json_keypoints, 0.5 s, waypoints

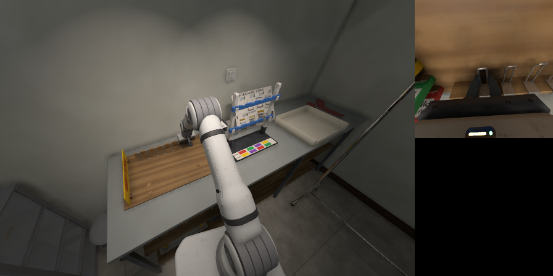R 747 102 31, 36 8 -93, -21 98 0, 20. Base. Head -14 41. Camera 5 129 715, 73 -18 -66, -24 -97 0
{"arm": {"points": [703.1, 91.6, 142.0, 750.8, 82.2, 30.6, 742.3, 120.8, 30.7]}, "base": [0.0, 0.0, 0.000], "head": [-0.247, 0.721]}

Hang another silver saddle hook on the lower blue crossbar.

{"arm": {"points": [704.1, 92.3, 162.5, 748.7, 91.7, 50.6, 744.4, 111.3, 50.6]}, "base": [0.2, 0.0, 0.000], "head": [-0.248, 0.721]}
